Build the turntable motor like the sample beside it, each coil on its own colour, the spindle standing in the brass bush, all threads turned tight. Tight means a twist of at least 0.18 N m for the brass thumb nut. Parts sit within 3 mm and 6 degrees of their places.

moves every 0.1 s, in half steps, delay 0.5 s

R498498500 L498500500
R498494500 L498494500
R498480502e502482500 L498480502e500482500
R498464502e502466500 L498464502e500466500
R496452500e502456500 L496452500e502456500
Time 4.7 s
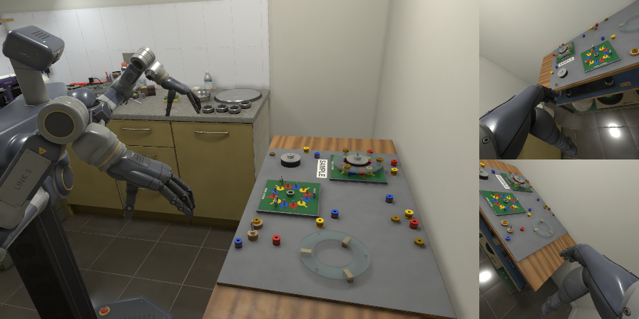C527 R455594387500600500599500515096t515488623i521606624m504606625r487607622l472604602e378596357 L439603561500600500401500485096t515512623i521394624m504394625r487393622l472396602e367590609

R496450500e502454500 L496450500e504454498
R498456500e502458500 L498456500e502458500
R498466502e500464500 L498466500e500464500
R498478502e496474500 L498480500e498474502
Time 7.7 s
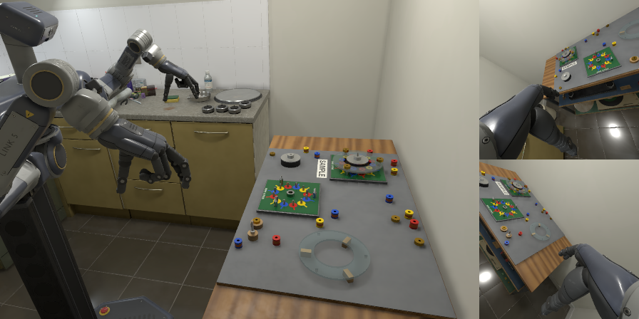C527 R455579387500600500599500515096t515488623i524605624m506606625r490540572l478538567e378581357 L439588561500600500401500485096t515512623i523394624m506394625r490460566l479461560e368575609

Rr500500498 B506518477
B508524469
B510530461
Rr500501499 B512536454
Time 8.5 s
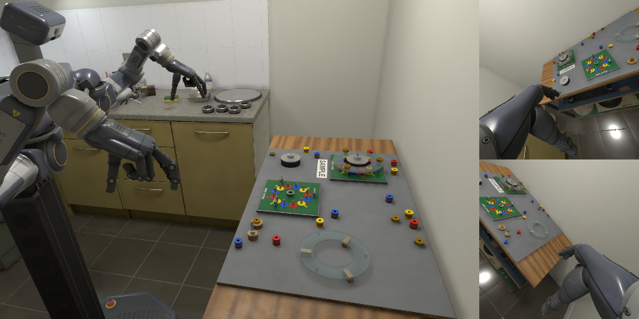C527 R447579388500600500600500505096t515488623i524605624m506606625r490539567l479539560e368580365 L449588563500600500400500495096t515512623i523394624m506394625r490460566l479461560e383575618

B520555428
B522558425
B523560422
B523561420
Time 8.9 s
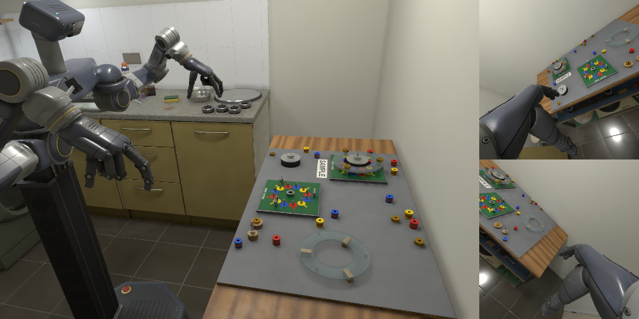C527 R433579391500600500599500487096t515488623i524605624m506606625r490540566l479539560e352581383 L466588563500600500401500513096t515512623i523394624m506394625r490460566l479461560e411575629

B523561419
B524561419
B524560420
B523559422
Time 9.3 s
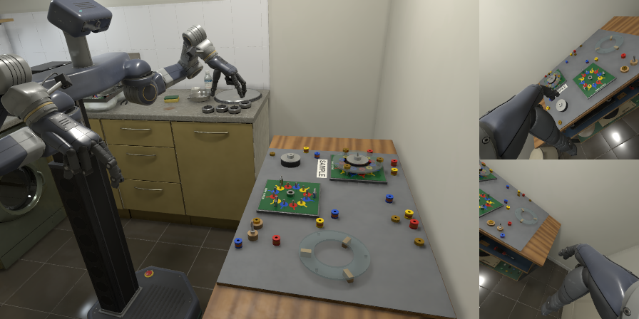C527 R419579399500600500595500467096t515488623i524605624m506606625r490540566l479539560e340581403 L486588560500600500405500533096t515512623i523394624m506394625r490460566l479461560e440575636

B521557425
B520554428
B519551432
B518548437
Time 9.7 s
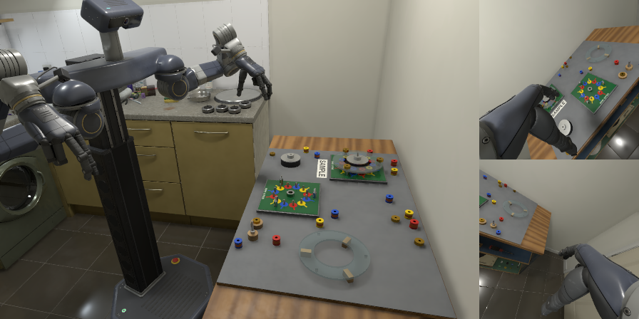C527 R403579413500600500582500442096t515488623i524605624m506606625r490540566l479539560e327581443 L512588550500600500418500558096t515512623i523394624m506394625r490460566l479461560e494575634

B516544443
B514539449
B511534455
B509529462
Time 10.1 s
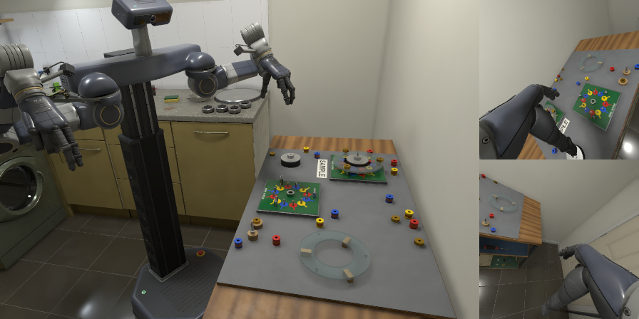C527 R393579427500600500567500426096t515488623i524605624m506606625r490540566l479539560e326581474 L530588536500600500433500575096t515512623i523394624m506394625r490460566l479461560e531575622

B508523470
B506517478
B503510486
B501504494
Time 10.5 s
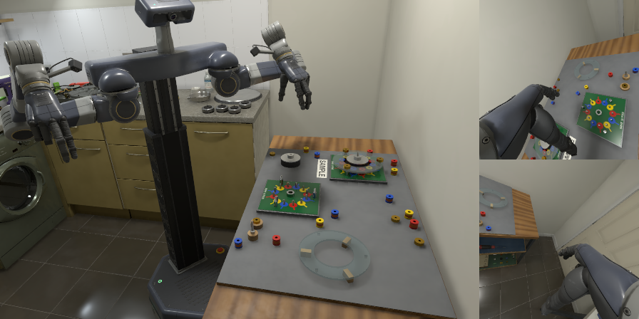C527 R389579438500600500554500416096t515488623i524605624m506606625r490540566l479539560e329581495 L541589524500600500446500584096t515512623i523394624m506394625r490460566l479461560e556575608

hold
hold
hold
hold
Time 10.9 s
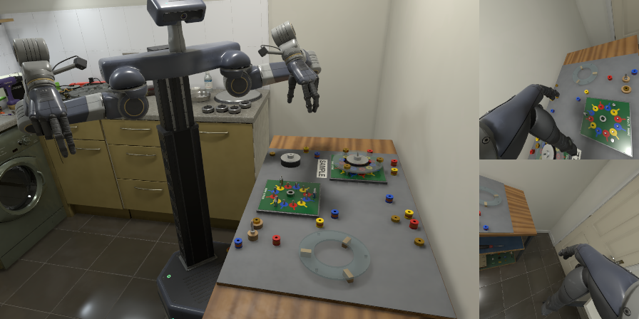C527 R387579444500600500548500412096t515488623i524605624m506606625r490540566l479539560e332581505 L545589518500600500453500588096t515512623i523394624m506394625r490460566l479461560e566575601

hold
R526500505t500507501i500490501m500492500 L525504497t500493501i501511501m500508500
R552506506500502500500t500512501i500485501m500488500 L550510490t500488501i501515501m500512500
R582518506500504500500t500512501i500487500m500488500 L579524481t500488501i500513500m500512500
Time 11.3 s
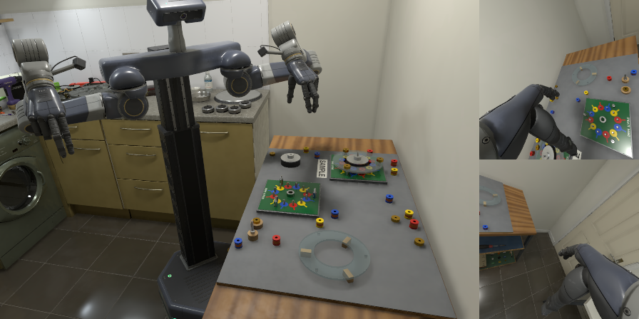C527 R386579444500600500547500412096t515488623i524605624m506606625r490540566l479539560e332581505 L544588517500600500453500588096t515512623i523394624m506394625r490460566l479461560e566575601

R604530506500506500500t500513500i500489500m500488500e523482458 L600542476t500487500i500511500m500512500
R614540508500506500500t500512500i500488500m500488500e528482453 L606556474t500488500i500512500m500512500
R614548510500506500500t500513500i500487500m500488500e537486444 L604566476t500487500i500513500m500512500
R608556509498506500500t500511500i500495500m500488500e545488441 L598572476t500489500i500505500m500512500e498544498
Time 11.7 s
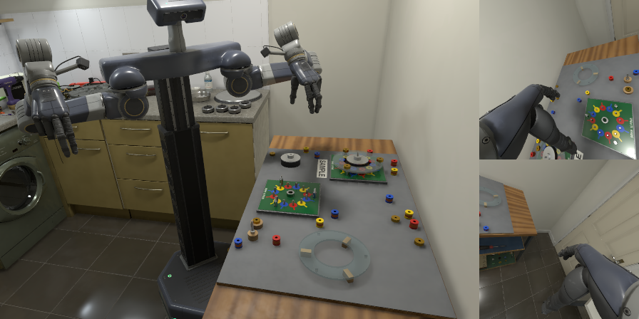C527 R391580444500600500547500412088t515494624i524596626m506599625r490540566l479539560e333580503 L550589516500600500453500588088t515506624i524405626m506401625r490460566l479461560e566577601

R604560508498506500500t500504500i500496500m500495500e552490440 L591576477t500496500i500504500m500505500e497544492
R602564508500504498500t500503500m500496500e560492439 L589582479t500497500m500504500e498544486
R600568508500504498500t500499500i500499500m500499500e566496437 L585586478t500501500i500501500m500501500e498542482
R598572506498506500500t500509499i499496499m500494499r500500498l500501498e574504438 L583590478t500492499i499504499m500505499r500500498l500499499e497540473
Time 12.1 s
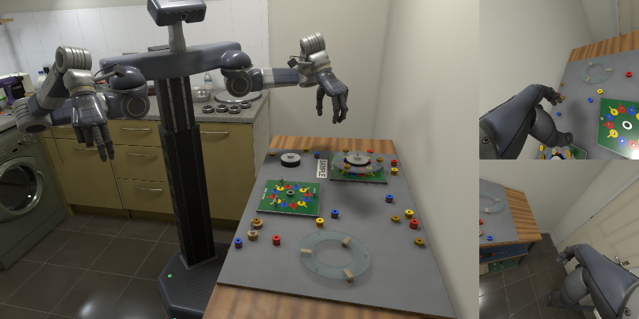C527 R416589445500600501543501410058t515510624i524580625m506584625r490540566l479539560e340576492 L572601510499600501453499588057t515490624i524420625m506416625r490460566l479461560e566587602

R596576508t500502500i500499500m500499500r500500499l500500499e582512441 L577594479t500498500i500501500m500501500r500500499e495542471
R592578507500504498500t500508499i500496499m500496499l500500499e585520448 L573598481t500492499i500504500m500504499e494542469
R588580507500506498500t500498500i500501500m500502500r500500501l500500501e588526454 L569600482498500500500t500502500i500498500m500499500r500500501e494536463
R584586506e589530462 L562600483
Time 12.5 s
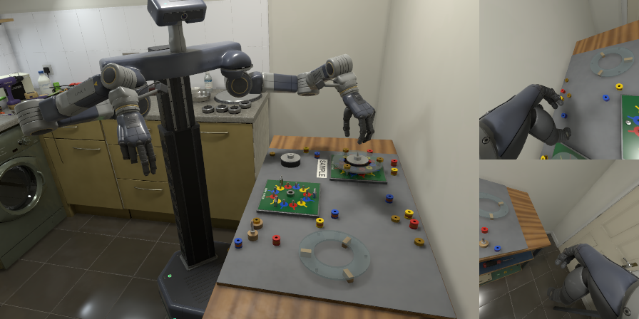C527 R439603446499600501540501408047t515515624i524577625m506577625r490540566l479539560e353574478 L593619505500600501453499588047t515485624i524423625m506423625r490460566l479461560e566596599

R580590506498504500500 L552598486i500498500
R578590505498504500500 L538578488
R574592505500504498500 L523552493
R566596504500504498500e575548493 L508526497
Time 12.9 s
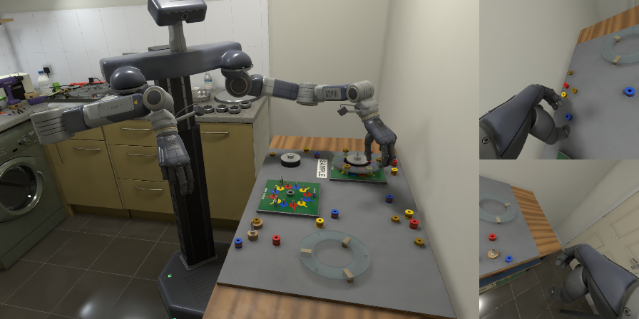C527 R460621447500600501536501407038t515521624i524574625m506574625r490540566l479539559e372578466 L610641500499600501453499588038t515479624i524426625m506426625r490460565l479460559e565605592

R558594505
R542574505498502500500 L498496502
R524552501
R510526499
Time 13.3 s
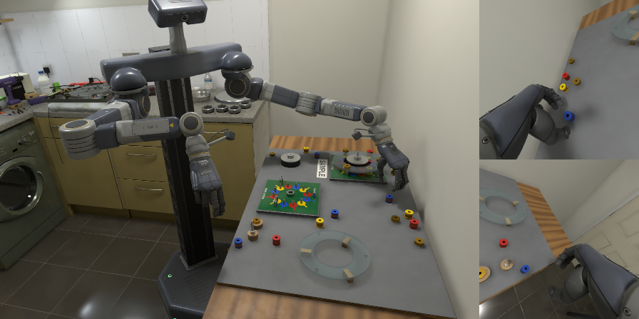C527 R476639448499600500534500406043t515518624i523576625m506576625r490540566l479539560e386585461 L619658497499600500453499588043t515483624i523424625m506424625r490460566l479460559e563611585

hold
hold
hold
hold
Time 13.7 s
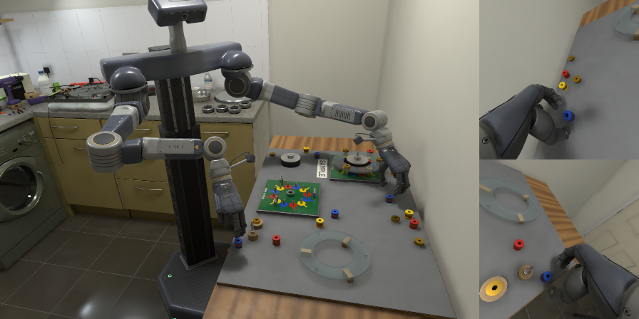C527 R489659449499600500532500405043t515518624i523576625m506576625r490540566l479539560e403596461 L619660497499600500453500588044t515483624i524424625m506424625r490460566l479460559e563612584

hold
hold
R496498502 L496496502
R494496501 L494494501
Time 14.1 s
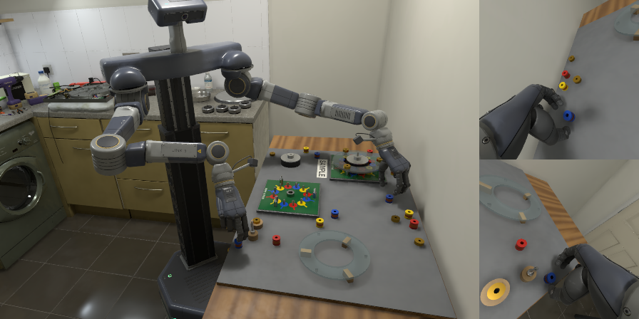C527 R489660449499600500532500405043t515518624i523576625m506576625r490540566l479539560e403597461 L619660497499600500453500588044t515483624i524424625m506424625r490460566l479460559e563612584

hold
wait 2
L499516494t500496500i500504500m500503500
L497534490t500495500i500502500m500502500
L497540492t501482497i499508499m500507498r500500498l500500499
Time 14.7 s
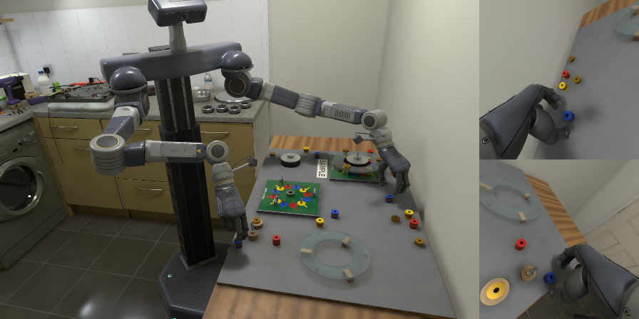C527 R489659449499600500532500405043t515518624i523576625m506576625r490540566l479539560e403597461 L619660497500600500453500588044t515483624i524424625m506424625r490460566l479460559e563611584

L496536498t500497500i500502500m500501500r500500499l500501500
L496526502t501486497i499509499m500508499r500500498l500500499
L496518502t499507502i501498501m501499502r500500501l501500501e499500494
hold
L498502502m500496501
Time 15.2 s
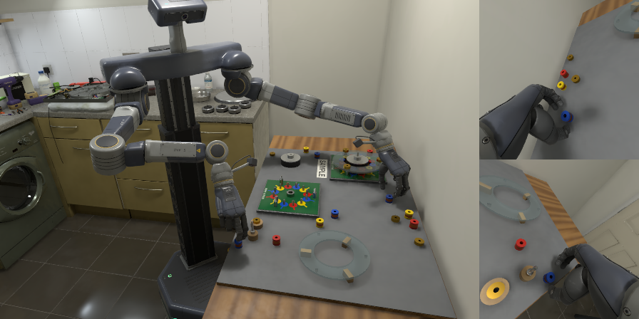C527 R489659449499600500532500405043t515518624i523576625m506576625r490540566l479539560e403597461 L619664496499600500453500588039t515480624i523426625m506426625r490460566l479460559e562613582

Lt500506500i500496500
Lt500506500i500497500m500498500
Lt500497500i500504500m500504500
L496494503t500497500i500506500
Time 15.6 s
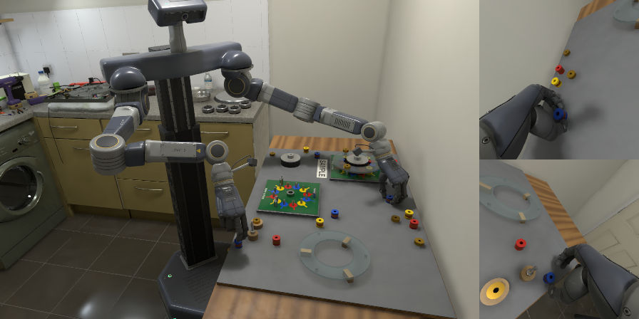C527 R489659449499600500532500405043t515518624i523576625m506576625r490540566l479539560e403597461 L619670496499600500453500588021t516469623i523433625m506432624r490460565l479461558e561615581

L496488503i500505500m500505500
L498488502500502498500t500497500i500505500m500505500
L498492500500504498500i500504500m500505500
L498494500500504500500t500497500
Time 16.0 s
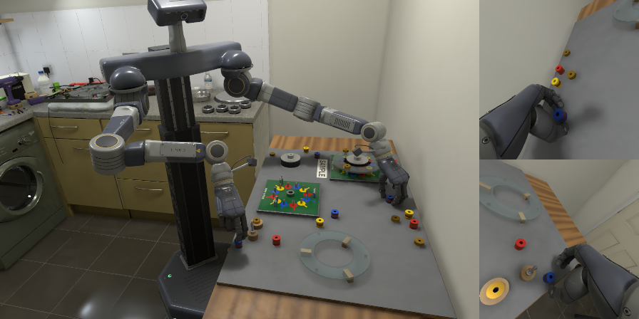C527 R489660449499600500532500405043t515518624i523576625m506576625r490540566l479539560e403597461 L619670495500600500453500588033t515477624i524428625m506429625r490460566l479461559e561615581

L496496502500504500500t500497500i500502500
L496498502500504500500t500498500
L496494502500504500500t500493498i499504498m500504498r500500498l500500498
L494474501t501492498i499505498r500500497
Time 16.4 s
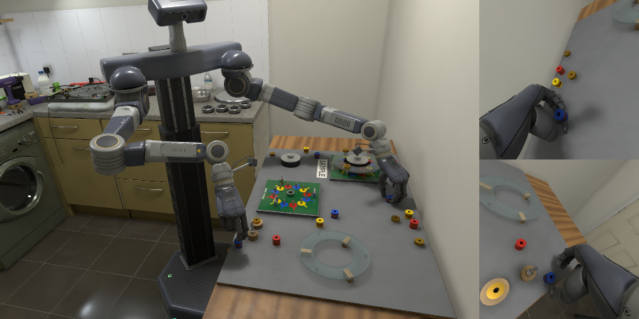C527 R489660449499600500532500405043t515518624i523576625m506576625r490540566l479539560e403597461 L619669496500600500454500589023t515473624i524435625m506435625r490460566l479461559e561614582

L488448501t501494498i499504499l500500497
L469418502t501493498r500500497
L449402504500498500500t501491498i499505499m500504499r500500497l501499498e512470534
L425406505t500490497l501499498e509472539
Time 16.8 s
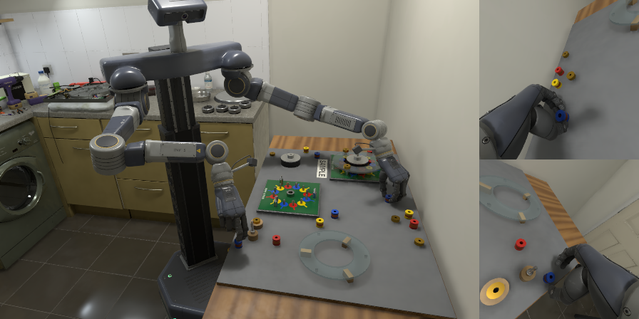C527 R489659449499600500532500405043t515518624i523576625m506576625r490540566l479539560e403597461 L619669496500600500456500590019t515471624i524437626m506437625r490460566l479461559e562614581

L405422507500498500500t500488497i499507498m500505498r500500497l500499498e503482541
L390444507t501487496m500506497l500500498e500492534
L382464506502498502500t501487496i499508497m500507497r500499497l500500498e497498526
L376486507502498502500t501485496i499509498m499508498l500499498e494508519
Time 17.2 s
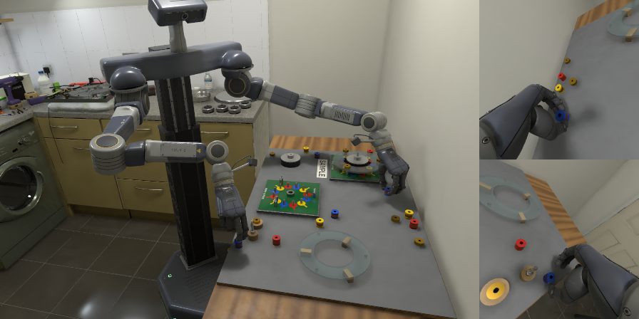C527 R489660449499600500532500405043t515518624i523576625m506576625r490540566l479539560e403597461 L615655496500600500457500590017t516470624i523438625m506438624r490460562l479461556e563609587

L374504507500498502500r500499498l500499498e492516515
L376524507500498502500
L382538506t501487496i499507497m500506497r499499499
L393554505500498500500t501491498i499505498m500504498
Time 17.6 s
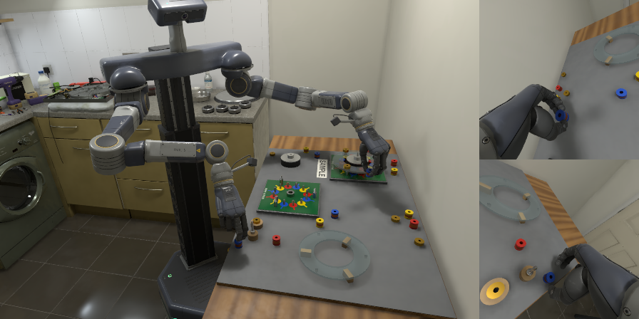C527 R489660449499600500532500405043t515518624i523576625m506576625r490540566l479539560e403597461 L594640497501600500455501589016t515469624i523438625m506439624r490460559l479460554e563607595

L407564505t500494499i500504499m501503499r499499499e481542494
L433558504t500495499i499504499m500502499r500499499
L459544503502500502500i499503499r500499500
L480524502t500495499i499502499m500502499
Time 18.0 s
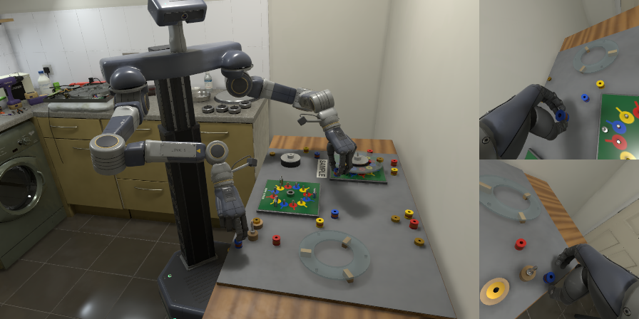C527 R489660449499600500532500405043t515518624i523576625m506576625r490540566l479539560e403597461 L567643499500600500454500589015t515469624i524439626m505439625r490459557l478459552e561613598

Lt500496499m500501499r500500502l500500501
Ll500501502
Lt500495498m500502499
Lt501492498i500504499m500504499l501500500
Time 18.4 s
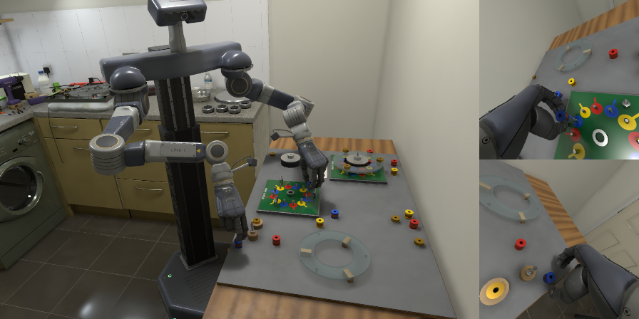C527 R489660449499600500532500405043t515518624i523576625m506576625r490540566l479539560e403597461 L550656499500600500453500588017t515471624i524439625m506439625r490458556l478459551e557621598

Lt501489497i500506498r500500499
Lt501487496i499507498m500506498l500499498
Lr500499498
Lt501488497m500506498
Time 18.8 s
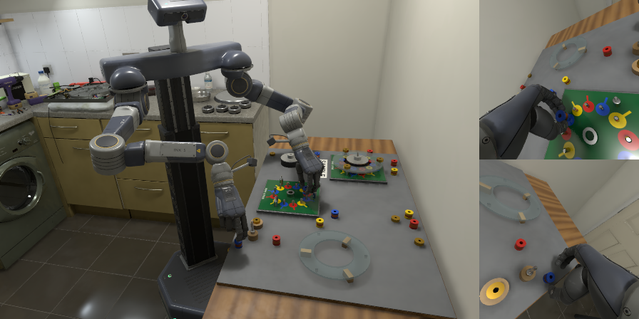C527 R489659449499600500532500405043t515518624i523576625m506576625r490540566l479539560e403597461 L548658499500600500453499588017t515471624i523438625m506438625r490458558l478459553e556622597

Lt501489497
hold
Lt501490497m500505498
L500500502t501491498i499506499
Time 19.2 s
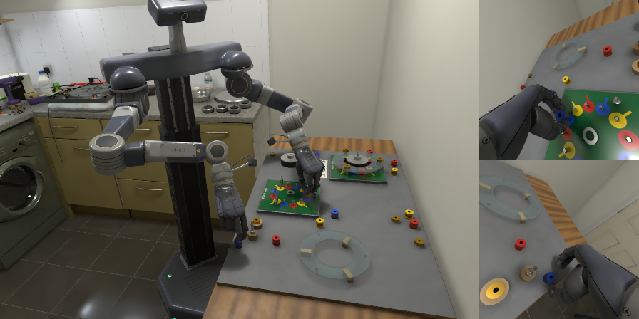C527 R489660449499600500532500405043t515518624i523576625m506576625r490540566l479539560e403597461 L548658499499600500453499588016t515469624i524438625m506439625r490458557l478459552e556622597

Lt501492498i499505499m500504498
hold
Lt500493499i499504499m500503499
Lt500494499
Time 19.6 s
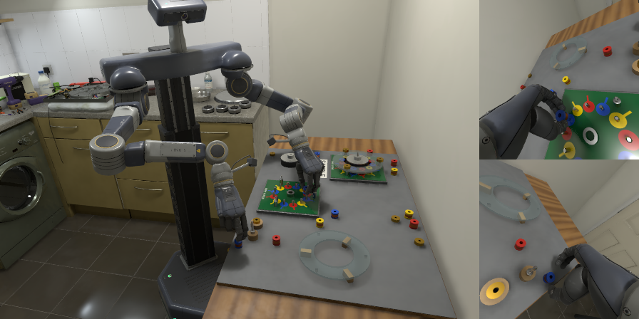C527 R489660449499600500532500405043t515518624i523576625m506576625r490540566l479539560e403597461 L548658499500600500453499588016t515470624i524438625m506439625r490457556l478458551e556622597

Lt500494499m500502500r500500501l501500501
R498508500t500504500i500496500m500496500 L498502502t500496499i500503499r500501501
R498526500e504510502 L498508502498500500500t500497499i500502499m500501499r500501502l501501502
R498538500500502498500t500502500i500500501m500499500e503518504 L500514502t500498499m500501499r500501503l501501503
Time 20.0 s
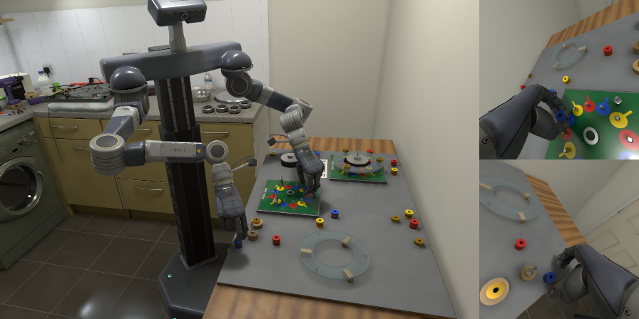C527 R489660449499600500532500405043t515518624i523576625m506576625r490540566l479539560e403597461 L548658499499600500453499588016t515470624i524438626m506439625r490457556l478458551e556622598

R498538500t500507499i500498500m500498499r500500498l500500499e503520504 L500520502i500501500r500501504l500501503
R498534502500500500500t500502500i500499500m500499500r499500500l500500499e503518504 L498522502t501496499i499502500l500501503
R498524500t500507499i500495499m500496499r500500498l500500498e504512502 L498522502t501491498i499504499m500503499r500500501l500500501
R498514502t500500501i500499500m500500501r500500501l500500501 L498516502t501490498i499505498m500504499r500499498l500499498
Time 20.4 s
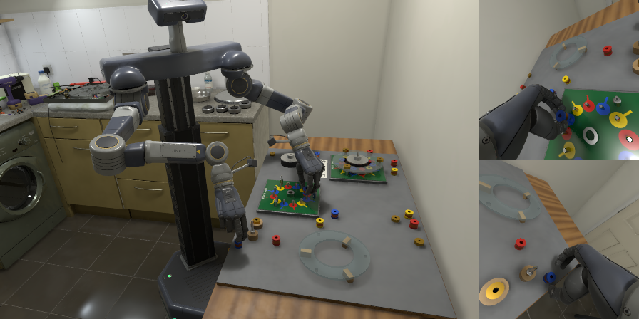C527 R489662449499600500532500405038t515520624i523573625m506574625r490540566l479539560e403598462 L548659499499600500453500588017t515471624i524438626m506439626r490458557l479459552e556623598

Rt500497501i500501500 Li499506498
Rt500495501 Lt501492498i499505499r500500497
L498500500r500499497l500499498
Rt500494500 Lt500494499i499504499m500503499
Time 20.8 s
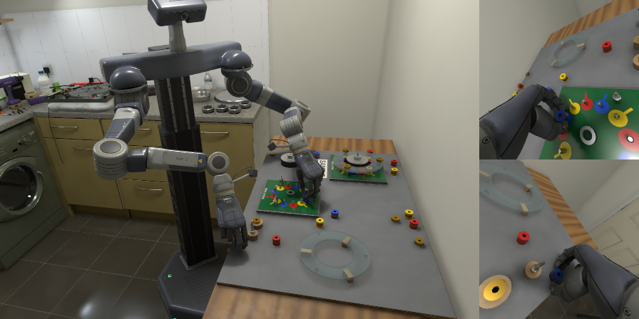C527 R489670448500600500531500405032t515525624i523571625m506572624r490540565l479539559e403602462 L549664499499600500453500588017t515471624i524438626m506439625r490459561l478460556e554625599

R498498502t500503500i500492500m500495500 L498500502500498500500t500497499i500502499m500501499r500499500
R498492502i500490500 Lt500499500i500499500m500499500r500501502l500501501
R498490500t500504500i500496500 L498500502500496500500t500501500i500498500m500498500r500501502
R498492500500502500500t500503500i500496500m500495500 L498500500500494500500t500502500i500497500m500497500
